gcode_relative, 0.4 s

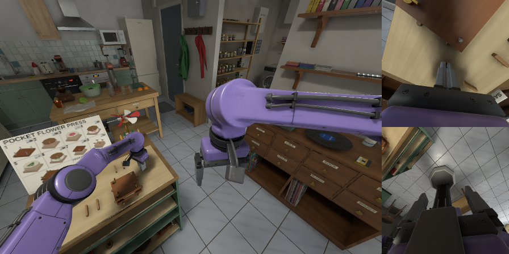R 341 -114 1227, 0 0 -100, 0 -100 0, 94. L 671 197 904, 0 0 -100, 60 80 1, 2. Camera 138 -12 1536, 81 -11 -57, -14 -99 0

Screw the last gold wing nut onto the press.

T2 G91 G1 X-19.2 Y20.8 Z40.3 A0.3 B0.1 C35.6 S0.4
